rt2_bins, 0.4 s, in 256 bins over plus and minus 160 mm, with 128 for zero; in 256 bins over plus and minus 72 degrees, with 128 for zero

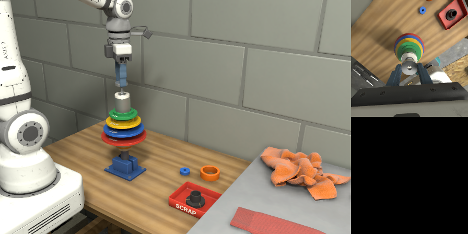R 384 -58 330, 0 0 -100, -57 -82 0, 38. Camera -396 -773 643, 77 50 -38, 55 -83 2

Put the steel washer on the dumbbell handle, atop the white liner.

0 128 127 124 128 128 128 190
